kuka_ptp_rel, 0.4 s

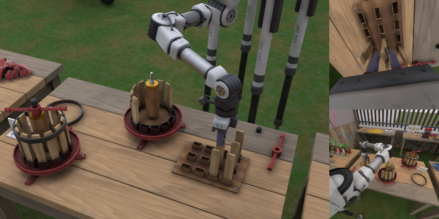R joints -2 99 -100 93 -82 80 155, 609 401 151, 0 0 -100, -88 -48 0, 28. Torso joints 665. Base. Camera 1329 1016 1016, -48 -62 -62, -79 61 -1

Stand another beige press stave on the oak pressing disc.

PTP_REL {A1 -0.02, A2 -0.13, A3 -0.15, A4 -0.04, A5 -0.12, A6 -0.14, A7 -0.02}
GRIP(0.0)
